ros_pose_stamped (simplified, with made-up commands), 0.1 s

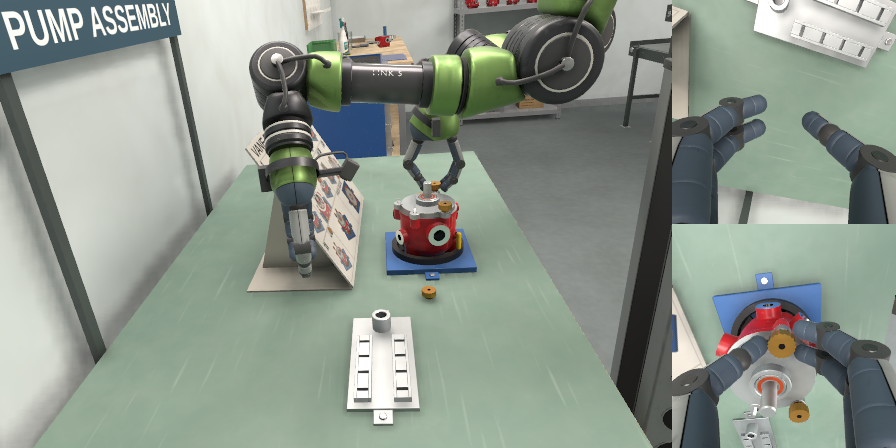R 345 36 977, -1 -1 -100, -99 -15 1, 21, tips 0 -23 145, 12 16 146, -12 16 146. L 496 398 1003, 0 0 -100, -36 93 0, 30, tips 0 24 145, 12 -23 147, -12 -23 146. Base. Camera 280 959 1319, 26 -87 -41, -97 -24 -9
right_pose: {position: {x: 0.3451, y: 0.0364, z: 0.9769}, orientation: {x: 0.758, y: -0.652, z: -0.002, w: 0.008}}
right_gripper: {position: 0.0213}
right_thumb: {thumb_x: 0.0000, thumb_y: -0.0226, thumb_z: 0.1446}
right_index: {index_x: 0.0115, index_y: 0.0160, index_z: 0.1462}
right_middle: {middle_x: -0.0115, middle_y: 0.0156, middle_z: 0.1461}
left_pose: {position: {x: 0.4957, y: 0.3979, z: 1.0027}, orientation: {x: 0.185, y: -0.983, z: -0.002, w: 0.000}}
left_gripper: {position: 0.0301}
left_thumb: {thumb_x: 0.0000, thumb_y: 0.0243, thumb_z: 0.1452}
left_index: {index_x: 0.0115, index_y: -0.0228, index_z: 0.1466}
left_middle: {middle_x: -0.0115, middle_y: -0.0230, middle_z: 0.1462}
base: {forward: 0.0000, left: 0.0000, turn_left: 0.000}

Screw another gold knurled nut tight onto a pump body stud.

right_pose: {position: {x: 0.3470, y: 0.0380, z: 0.9784}, orientation: {x: 0.887, y: -0.461, z: 0.003, w: -0.005}}
right_gripper: {position: 0.0192}
right_thumb: {thumb_x: 0.0000, thumb_y: -0.0196, thumb_z: 0.1456}
right_index: {index_x: 0.0115, index_y: 0.0150, index_z: 0.1472}
right_middle: {middle_x: -0.0115, middle_y: 0.0161, middle_z: 0.1468}
left_pose: {position: {x: 0.4960, y: 0.3983, z: 1.0026}, orientation: {x: 0.185, y: -0.983, z: -0.002, w: 0.000}}
left_thumb: {thumb_x: 0.0000, thumb_y: 0.0244, thumb_z: 0.1452}
left_index: {index_x: 0.0115, index_y: -0.0226, index_z: 0.1466}
left_middle: {middle_x: -0.0115, middle_y: -0.0231, middle_z: 0.1461}
